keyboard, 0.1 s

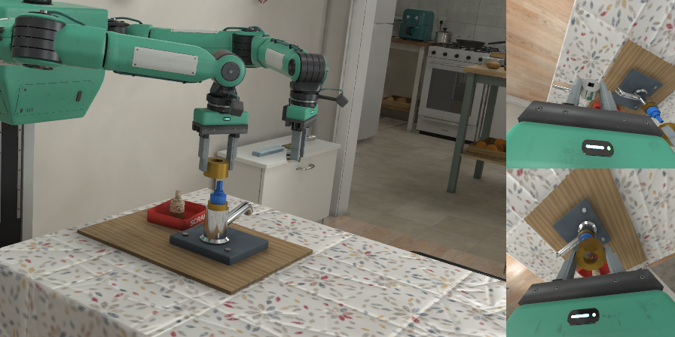R -41 391 1451, -1 100 0, -86 -1 -51, 54. L 147 395 1639, 0 100 0, -35 0 -94, 33. Base. Camera 595, 3 26 97, 100 -10 0

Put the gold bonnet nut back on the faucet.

R> d1 f10 w1 x10 L> x33
